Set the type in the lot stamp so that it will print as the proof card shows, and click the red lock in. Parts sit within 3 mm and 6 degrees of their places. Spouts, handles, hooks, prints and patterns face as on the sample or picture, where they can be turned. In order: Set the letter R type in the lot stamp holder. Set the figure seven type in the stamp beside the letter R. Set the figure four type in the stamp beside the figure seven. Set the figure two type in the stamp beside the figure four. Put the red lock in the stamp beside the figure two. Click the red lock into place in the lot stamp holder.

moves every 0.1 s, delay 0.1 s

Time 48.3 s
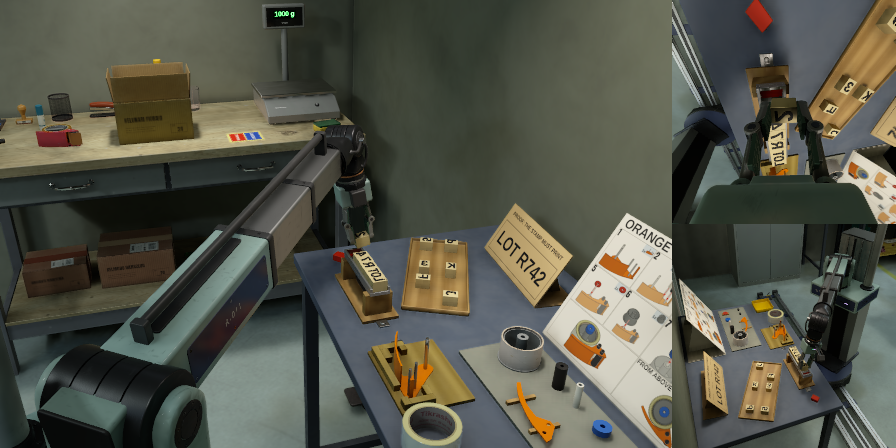C526 R513663567517598505594482529032e495610541

hold
hold
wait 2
R501502499
R501504498
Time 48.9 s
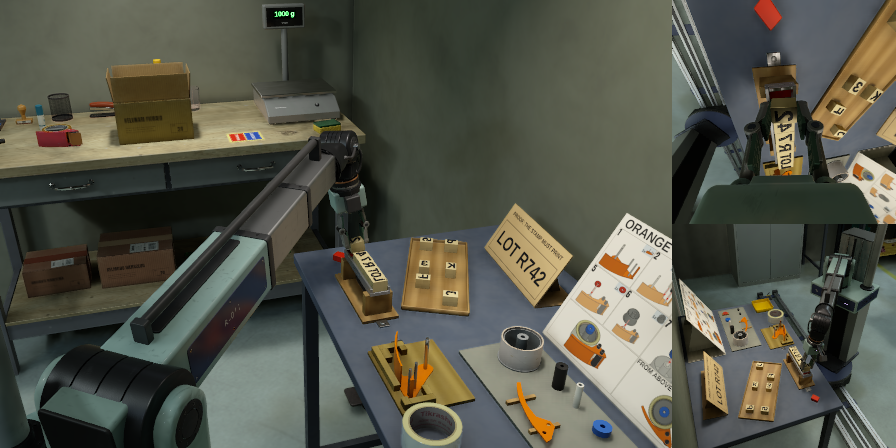C526 R511665567517598505594482529032e493611540

R501506497500501500500
R501506496
R500505496499501500500
R499504497499500502500
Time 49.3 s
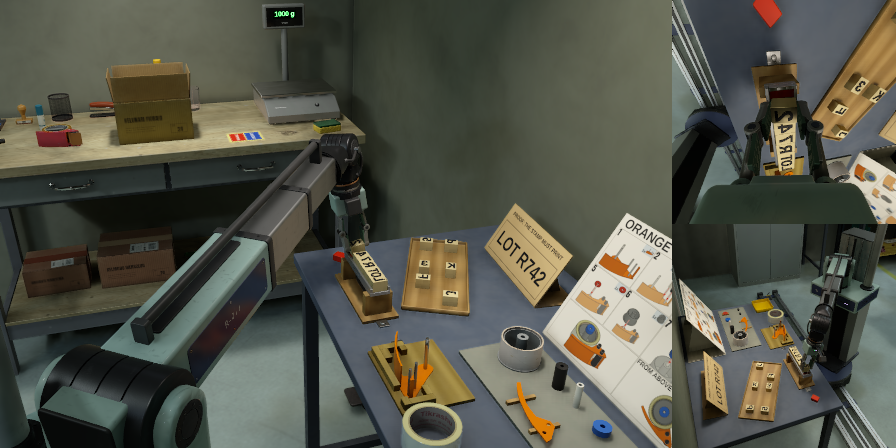C526 R512667566517598505594482528032e493613539

R499504498498500505500
R501504498497500508500
R503504498496500510500
R503504498497500510500
